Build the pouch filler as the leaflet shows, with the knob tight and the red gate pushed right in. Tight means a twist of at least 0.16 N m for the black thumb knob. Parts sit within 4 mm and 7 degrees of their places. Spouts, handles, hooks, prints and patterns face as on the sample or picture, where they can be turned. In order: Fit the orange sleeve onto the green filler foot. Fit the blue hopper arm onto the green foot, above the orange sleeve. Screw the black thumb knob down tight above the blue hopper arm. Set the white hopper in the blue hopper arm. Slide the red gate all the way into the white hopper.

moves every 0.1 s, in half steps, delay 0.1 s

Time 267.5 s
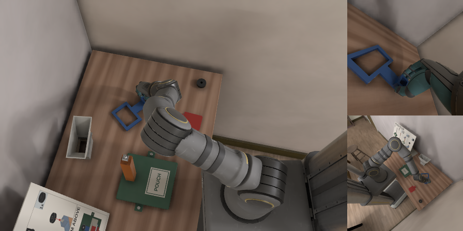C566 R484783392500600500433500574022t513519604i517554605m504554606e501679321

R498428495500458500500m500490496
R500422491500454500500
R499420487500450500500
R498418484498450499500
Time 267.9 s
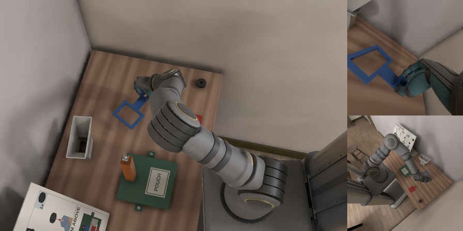C566 R484774392500600501421500561022t513519605i518554605m504553606e506672321

R498420479498450499500
R497420477498450499500
R497422472500450500500
R495424467500450500500
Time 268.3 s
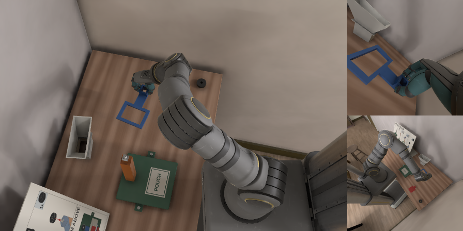C566 R484759388500600501406500534022t513519605i518553605m504553606e511664320

R495428463500452500500
R495430458498452499500
R494432456498450499500
R493436451498450499500
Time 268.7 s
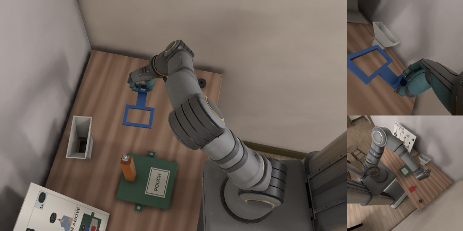C566 R483747383500600501400500506022t513519605i518553605m504553606e516658318

R493438447500450500500
R491442441500450500500
R490446439500450500500
R489450436498450499500e521482477
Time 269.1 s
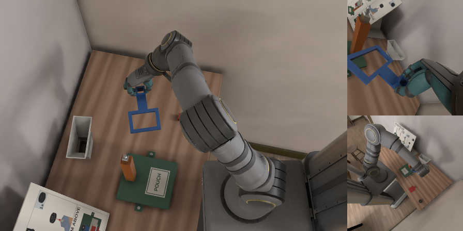C566 R482737374500600501402500478022t513519605i518553605m504553606e521653315

R490454434498452499500e521484477
R492458431498452499500e521484477
R491460428497450501500e523484478
R490464425499450502500
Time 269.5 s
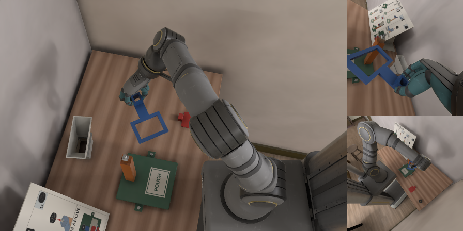C566 R480729364500600501412500452022t513519605i518553605m504553606e525650311

R490468425500450500500
R488472424500450500500
R489476423498450499500
R489480423498450499500
